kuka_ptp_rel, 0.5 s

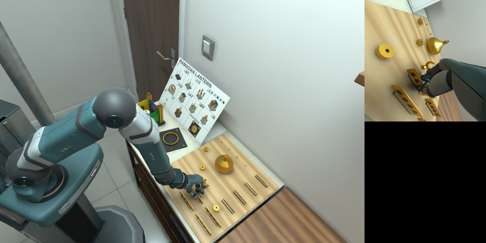R joints -30 48 120 -32 -37, 514 255 33, 35 -21 -91, 52 85 0, 0, tips 15 40 124, 25 54 126, 7 54 125. Torso joints 738. Base. Camera 584 -166 943, -23 64 -73, 93 37 3

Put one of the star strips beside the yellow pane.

PTP_REL {A1 -3.96, A2 -8.07, A3 2.55, A4 6.70, A5 -1.62}
SET_thumb({thumb_x 0.1, thumb_y -1.8, thumb_z 1.1})
SET_index({index_x 0.0, index_y 0.7, index_z 0.1})
SET_middle({middle_x -0.3, middle_y 1.0, middle_z 0.8})
